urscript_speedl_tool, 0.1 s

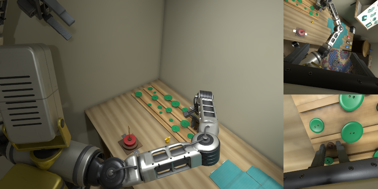R 285 734 602, 0 100 0, -58 0 82, 29. L -203 173 486, 68 70 -19, 42 -59 -69, 110. Base. Camera 754, 0 64 77, 100 0 0

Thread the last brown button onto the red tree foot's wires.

speedl(in_tool([0.000, 0.000, 0.000, 0.00, 0.00, 0.00]), a=5) # right
rq_move(220) # right
speedl(in_tool([0.000, 0.000, 0.000, 0.00, 0.00, 0.00]), a=5) # left
rq_move(0) # left
set_base([0.000, 0.000, 0.00])
